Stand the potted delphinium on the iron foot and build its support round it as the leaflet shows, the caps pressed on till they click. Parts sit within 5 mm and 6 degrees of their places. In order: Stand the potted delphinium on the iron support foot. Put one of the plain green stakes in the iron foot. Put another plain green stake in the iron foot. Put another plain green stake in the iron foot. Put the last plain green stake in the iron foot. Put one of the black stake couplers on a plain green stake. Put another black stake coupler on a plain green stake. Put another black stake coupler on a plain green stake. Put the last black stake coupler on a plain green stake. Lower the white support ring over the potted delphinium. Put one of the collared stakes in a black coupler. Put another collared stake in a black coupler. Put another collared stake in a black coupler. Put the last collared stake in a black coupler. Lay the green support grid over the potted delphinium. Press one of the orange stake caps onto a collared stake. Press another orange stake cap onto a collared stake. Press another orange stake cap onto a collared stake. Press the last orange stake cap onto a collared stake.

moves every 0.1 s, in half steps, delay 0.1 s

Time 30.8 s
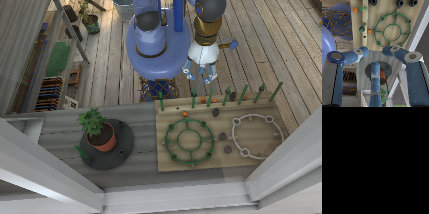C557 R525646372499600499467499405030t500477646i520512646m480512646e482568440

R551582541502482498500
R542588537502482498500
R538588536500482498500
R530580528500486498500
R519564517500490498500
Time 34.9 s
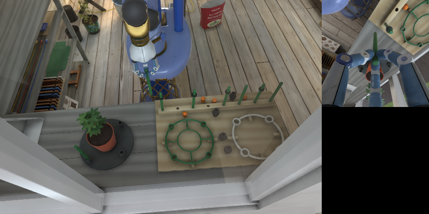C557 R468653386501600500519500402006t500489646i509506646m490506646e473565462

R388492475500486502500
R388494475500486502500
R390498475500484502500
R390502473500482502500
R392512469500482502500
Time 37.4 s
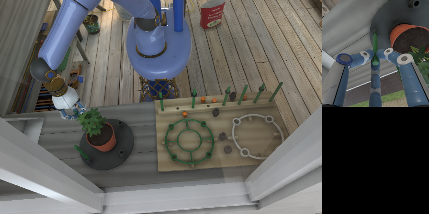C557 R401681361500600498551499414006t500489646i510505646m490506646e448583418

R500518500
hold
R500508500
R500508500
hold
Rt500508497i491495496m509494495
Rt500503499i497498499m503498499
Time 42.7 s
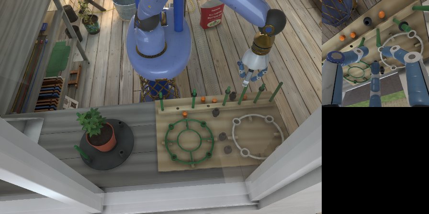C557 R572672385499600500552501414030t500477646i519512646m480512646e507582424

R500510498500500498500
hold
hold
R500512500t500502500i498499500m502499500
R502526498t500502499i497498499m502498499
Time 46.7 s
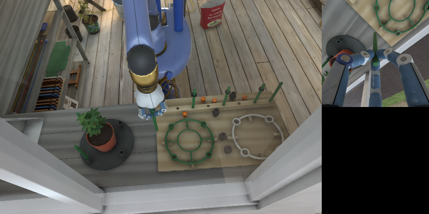C557 R474659343501600501528500404007t500489646i509505646m489506646e470576421

R395502462498506500500
R395504462500506500500
R404520466500508502500t500509495i486494492
R416540469498508502500
R443550480498506500500
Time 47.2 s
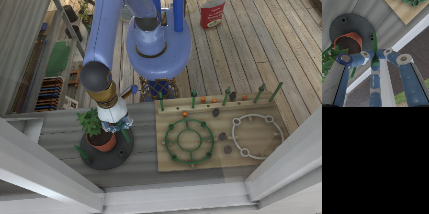C557 R447663334500600501521501402007t500489646i509505646m489506646e460584411

R473548490498504500500
R494532496
hold
hold
hold
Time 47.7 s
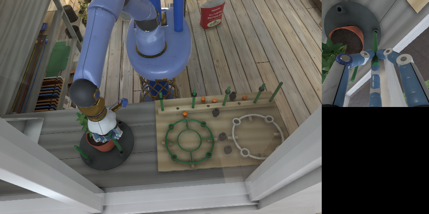C557 R442671331500600500519500402007t500489646i509505646m489506646e459587408

hold
hold
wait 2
R500514500498500500500
R500526500496500500500
R500526500
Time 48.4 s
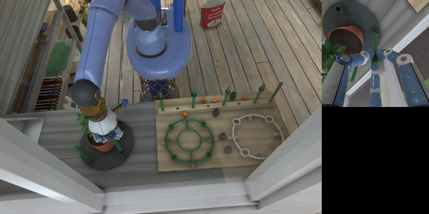C557 R442674331500600498519498402007t500489646i509505646m489506646e459587408

R500520500498500500500
R500522500
R500526500
R500530500
R500532500
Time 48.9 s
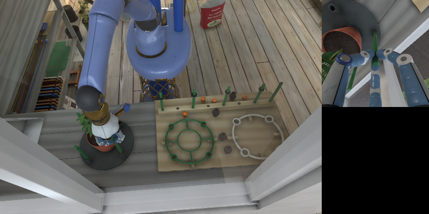C557 R442681331500600498519498402007t500489646i509505646m489506646e458588407

R500526500
R500516500
R500508502
hold
hold
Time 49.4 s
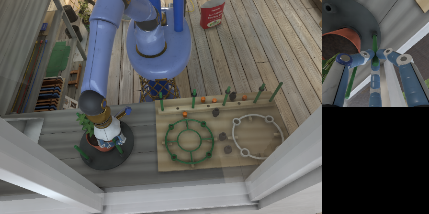C557 R442684331500600497519497402006t500489646i509505646m489506646e458589406

Rt500507497i490495494m510494495
Rt500502499i496498498m503498498
Rt500499500i501500500m499500500
Rt500499500i501501500m499501500
Rt500498500i502501500m499501500
Rt500498500i502501500m499501500
Rt500495500i505503500m497502500
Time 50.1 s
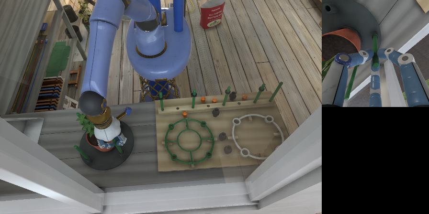C557 R442685331500600497519498402012t500487646i512506646m487507646e458589406

Rm497502500
Ri503502500
Rt500498500
R500496500t500497500i503502500m497501500
R500478500t500495500i504503500m496502500
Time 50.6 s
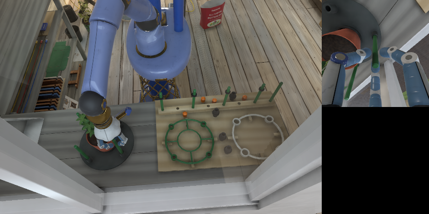C557 R442685331500600498519498402021t500481646i516509646m484509646e458589406

R502458502
R518446505
R541444509
R565448518
R584452525
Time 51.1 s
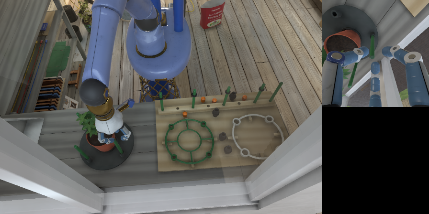C557 R450672333500600497519497402029t500477646i519512646m480511646e462583412

R594456528
R596462530502500500500
R596470530
R598474532
R600482532
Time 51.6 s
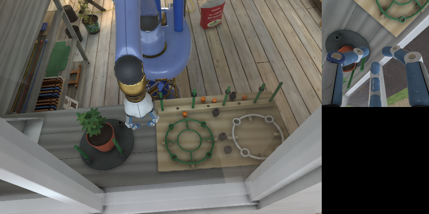C557 R476662342500600497519498402029t500477646i520512646m480511646e472576421

R602488532502500500500
R602492532
R602496534
R602498536
R600500534
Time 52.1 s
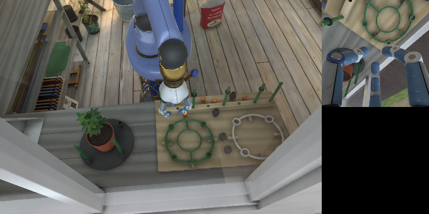C557 R504660351499600498519498402029t500477646i520512646m480511646e480574426

R600500532
R602498534
R602498534
R602500534
R600500534
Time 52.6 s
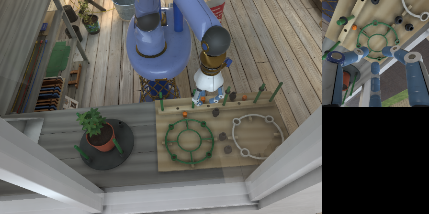C557 R531660360499600498519499402029t500477646i520512646m480511646e489575427

R600498534502500498500
R602498534
R602498534e539520484
R600500532
R600500532
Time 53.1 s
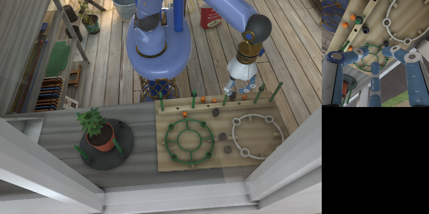C557 R559660369499600499519500402029t500477646i520512646m480511646e500580424

R602500534
R600498534
R600498532
R602500534
R602504534
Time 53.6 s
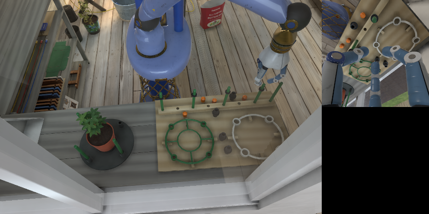C557 R586660378499600500519500402029t500477646i520512646m480511646e518591422

R598512532500500498500
R588536529
R570558524
R543562515
R520552507
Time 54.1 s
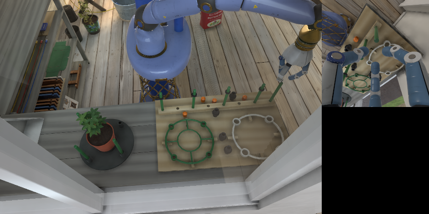C557 R607671386499600500519500402029t500477646i520512646m480511646e534608423

R504528500
hold
hold
R500500500
R500500500502500500500
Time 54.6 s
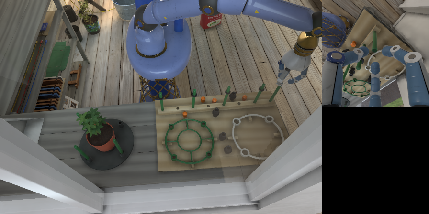C557 R608674386500600500519500402029t500477646i520512646m480511646e535608422

hold
R500506500i500499500
R498520500t500503499i495497498m505497498
R498530500t500501500i499499500m502499500
R498532500i498499499m502499499
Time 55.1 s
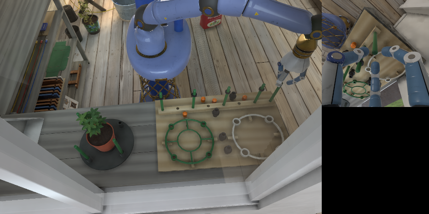C557 R607678386500600500519501402024t500479646i517510646m483510645e535609422

R500530500t500504499i495497498m505497498
R500526500t500503501i497498501m503499501
R500516500t500503501
R498506500t500503501i499499502m501499502
Rt500505500i496498500m503498500
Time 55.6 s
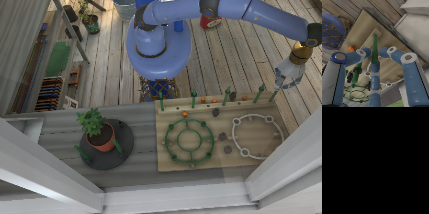C557 R607684386500600500519500402018t500482647i515508647m486509647e535610421

Rt500505500i495498500m504497500
Rt500505500i495497500m505497500
Rt500505500i496497500
Rt500501499i498499499m502499499
Rt500505497i493496496m507496496
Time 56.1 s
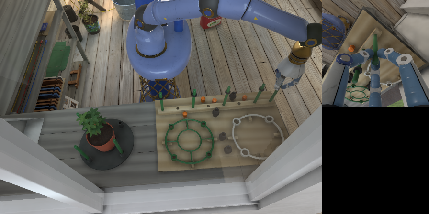C557 R607684386500600500519500402009t500488647i511506648m489506647e535609421

R498500502t500509495i488493492m512493492
Rt500511494i486492491m514492491
R500498500m513493492
hold
R500496500
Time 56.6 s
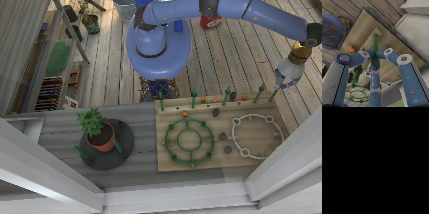C557 R607684386500600500519500402006t500489646i509506646m490505646e535609421

R498480500i488492492
R498460498
R492448495
R483446487500502500500
R460442472500504500500
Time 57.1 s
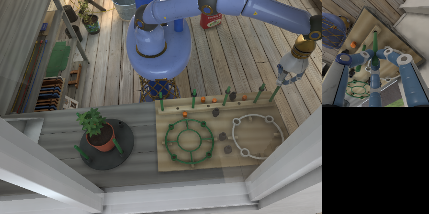C557 R606674385500600500518500402006t500489646i509506646m490505646e533606422

R436440462500506500500
R419444461500508500500
R410452464500508502500
R402466472500508502500
R397478480502512502500
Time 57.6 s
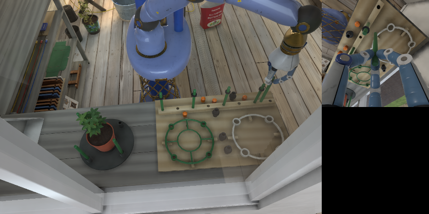C557 R584661375501600500512500401006t500489646i509506646m490505646e517590421

R393486489502512502500
R393494493500510502500
R393498495500508502500
R392500497500508502500
R394500497502510502500
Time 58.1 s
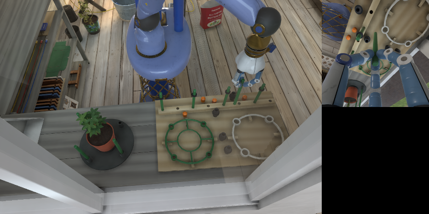C557 R555659373501600500502500400006t500489646i509506646m490505646e498577428

R391500495502510502500
R393500495500508500500
R392500497500508502500
R392498497502508502500
R393500495502508502500
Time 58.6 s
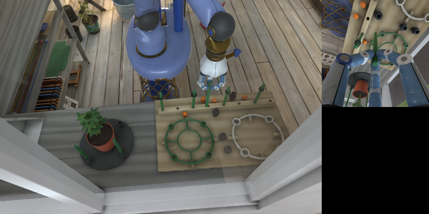C557 R526659371501600500494500400006t500489646i509506646m490505646e485570437

R393500495500510502500
R394500497500510502500
R393500495500508502500
R391500495500508502500
R391500495502508502500
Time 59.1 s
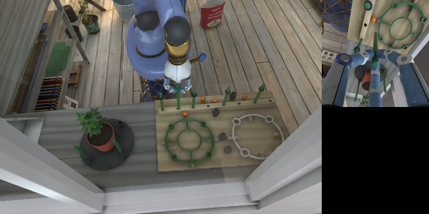C557 R497659370501600500486500401006t500489646i509506646m490505646e478567444

R393500495502508502500
R393500495500510500500
R394498497500510500500
R394498497500508502500
R395500494500508502500
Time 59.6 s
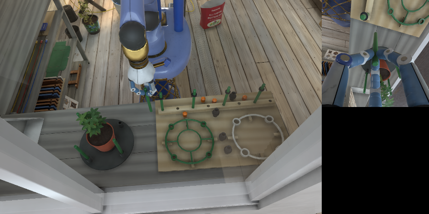C557 R467659368501600501478501403006t500489646i509506646m490505646e473567444

R393502495500510502500
R391506495500510502500
R399524494500510502500
R413544493500508502500
R443552493498506502500
